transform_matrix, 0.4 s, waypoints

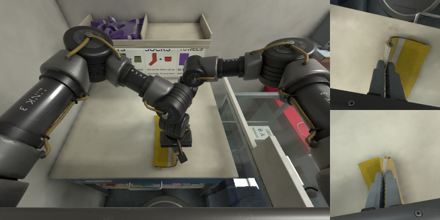R 584 -48 278, 32 16 -94, -2 -98 -18, 4. L 355 -49 279, 0 -10 -100, 2 99 -10, 4. Base. Head 0 52. Camera 126 0 831, 62 0 -78, 0 -100 0
right matrix: 0.949 -0.022 0.316 0.584 -0.076 -0.984 0.162 -0.048 0.307 -0.177 -0.935 0.278; gripper: 0.004
left matrix: -1.000 0.021 -0.002 0.355 0.021 0.995 -0.099 -0.049 -0.001 -0.099 -0.995 0.279; gripper: 0.004
base: 0.000 0.000 0.000
head: -0.001 0.900

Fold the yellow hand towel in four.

right matrix: 0.948 -0.021 0.317 0.583 -0.076 -0.984 0.164 -0.087 0.309 -0.180 -0.934 0.245; gripper: 0.000
left matrix: -1.000 0.020 -0.003 0.354 0.021 0.989 -0.150 -0.087 0.000 -0.150 -0.989 0.245; gripper: 0.000
head: 0.000 0.899
